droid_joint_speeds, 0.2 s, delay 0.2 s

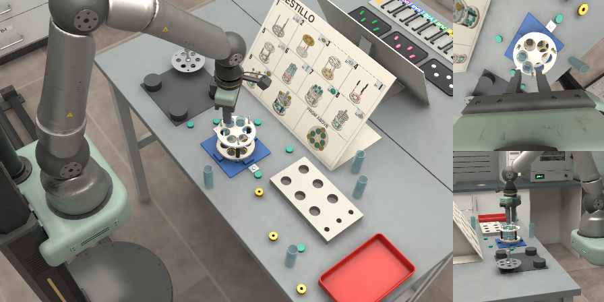R joints 8 13 -3 120 2 47 37, 448 -75 976, 1 1 -100, -75 -66 -1, 30. Torso joints 505. Base. Camera -67 -767 2004, 35 47 -81, 81 -59 0

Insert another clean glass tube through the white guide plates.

[0.20, -0.31, -0.15, 0.33, -0.05, 0.03, -0.28, 0.60, 0.000, 0.000, 0.000, 0.00]
